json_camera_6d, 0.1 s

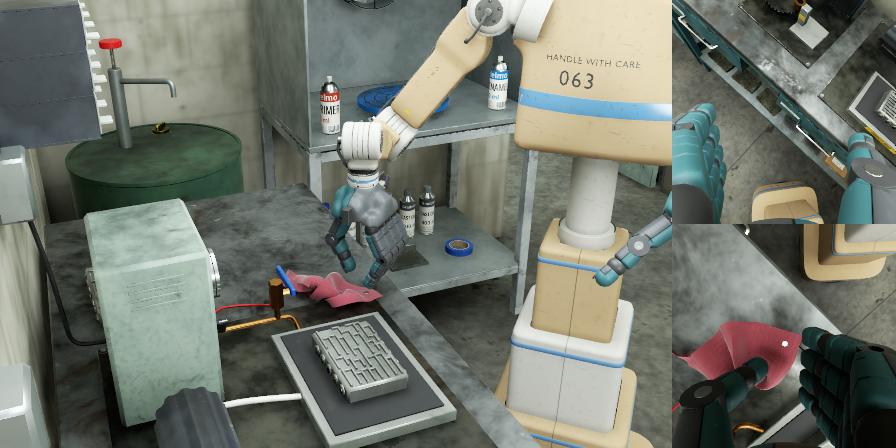R 57 82 1549, 3 90 43, 89 18 -43, 40, tips 0 -34 181, 43 32 184, 14 32 184, -14 32 184, -43 32 184. L 492 107 1106, -39 92 0, -87 -37 33, 156, tips 0 97 180, 43 -93 183, 14 -93 183, -14 -93 183, -43 -93 183. Camera 837, -2 -90 -44
{"right": {"position": [0.057, 0.082, 1.549], "rotation": [0.464, -0.396, 0.792, 0.885, 0.181, -0.428], "gripper": 0.040, "thumb": [0.000, -0.034, 0.181], "index": [0.043, 0.032, 0.184], "middle": [0.014, 0.032, 0.184], "ring": [-0.014, 0.032, 0.184], "little": [-0.043, 0.032, 0.184]}, "left": {"position": [0.492, 0.107, 1.106], "rotation": [-0.301, -0.126, -0.945, -0.870, -0.369, 0.326], "gripper": 0.156, "thumb": [0.000, 0.097, 0.180], "index": [0.043, -0.093, 0.183], "middle": [0.014, -0.093, 0.183], "ring": [-0.014, -0.093, 0.183], "little": [-0.043, -0.093, 0.183]}}

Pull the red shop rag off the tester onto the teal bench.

{"right": {"position": [0.058, 0.086, 1.547], "rotation": [0.604, -0.355, 0.713, 0.797, 0.249, -0.551], "gripper": 0.045, "thumb": [0.000, -0.037, 0.181], "index": [0.043, 0.034, 0.183], "middle": [0.014, 0.034, 0.183], "ring": [-0.014, 0.034, 0.183], "little": [-0.043, 0.034, 0.183]}, "left": {"position": [0.491, 0.106, 1.106], "rotation": [-0.301, -0.126, -0.945, -0.870, -0.370, 0.326], "gripper": 0.156, "thumb": [0.000, 0.097, 0.180], "index": [0.043, -0.093, 0.183], "middle": [0.014, -0.093, 0.183], "ring": [-0.014, -0.093, 0.183], "little": [-0.043, -0.093, 0.183]}}
